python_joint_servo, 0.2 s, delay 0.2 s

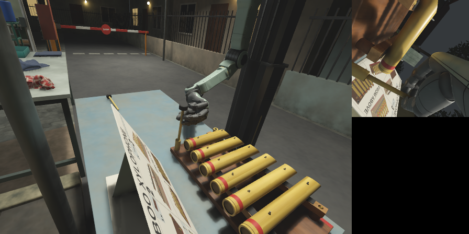R joints -25 -10 79 111 -53 155, 441 348 166, 81 58 0, -58 81 8, 5, tips 20 42 149, 31 65 150, 8 68 150, -14 52 67. Torso joints 824. Base. Camera 618 862 463, -24 -85 -48, -97 23 9
arm.servo_j([-0.430, -0.171, 1.377, 1.936, -0.919, 2.699])
arm.gripper.move(0.005)
arm.move_thumb(0.020, 0.042, 0.149)
arm.move_index(0.031, 0.065, 0.150)
arm.move_middle(0.008, 0.068, 0.150)
arm.move_ring(-0.014, 0.052, 0.067)
torso.move(0.824)
base.move(0.000, 0.000, 0.000)

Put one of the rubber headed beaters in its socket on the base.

arm.servo_j([-0.430, -0.171, 1.377, 1.935, -0.918, 2.701])
arm.gripper.move(0.007)
arm.move_thumb(0.019, 0.041, 0.149)
arm.move_index(0.031, 0.066, 0.150)
arm.move_middle(0.008, 0.069, 0.150)
